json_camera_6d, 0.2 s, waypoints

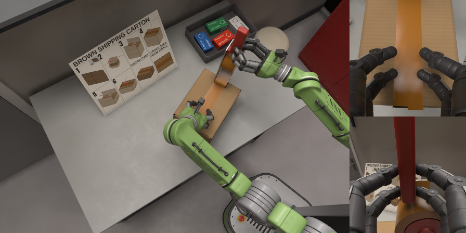R 216 -229 961, -84 -51 16, 53 -78 34, 16, tips 18 -16 145, 18 15 145, -18 16 145, -18 -15 145. L 98 -18 1078, 33 -26 90, 84 52 -16, 30, tips 18 23 146, 18 -23 147, -18 -23 147, -18 22 147. Base. Camera 2076, 2 -33 -94
{"right": {"position": [0.216, -0.229, 0.961], "rotation": [0.051, -0.366, -0.929, 0.535, -0.776, 0.335], "gripper": 0.016, "thumb": [0.018, -0.016, 0.145], "index": [0.018, 0.015, 0.145], "middle": [-0.018, 0.016, 0.145], "ring": [-0.018, -0.015, 0.145]}, "left": {"position": [0.098, -0.018, 1.078], "rotation": [0.429, -0.813, -0.395, 0.839, 0.520, -0.160], "gripper": 0.030, "thumb": [0.018, 0.023, 0.146], "index": [0.018, -0.023, 0.147], "middle": [-0.018, -0.023, 0.147], "ring": [-0.018, 0.022, 0.147]}, "base": [0.000, 0.000, 0.000]}

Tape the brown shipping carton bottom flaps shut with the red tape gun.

{"right": {"position": [0.217, -0.230, 0.978], "rotation": [0.118, -0.470, -0.875, 0.517, -0.723, 0.458], "gripper": 0.001, "thumb": [0.018, 0.004, 0.135], "index": [0.018, -0.015, 0.129], "middle": [-0.018, -0.016, 0.128], "ring": [-0.018, 0.014, 0.130]}, "left": {"position": [0.098, -0.015, 1.085], "rotation": [0.426, -0.815, -0.392, 0.839, 0.518, -0.167], "gripper": 0.030, "thumb": [0.018, 0.023, 0.146], "index": [0.018, -0.023, 0.146], "middle": [-0.018, -0.022, 0.147], "ring": [-0.018, 0.025, 0.148]}, "base": [0.000, 0.000, 0.000]}
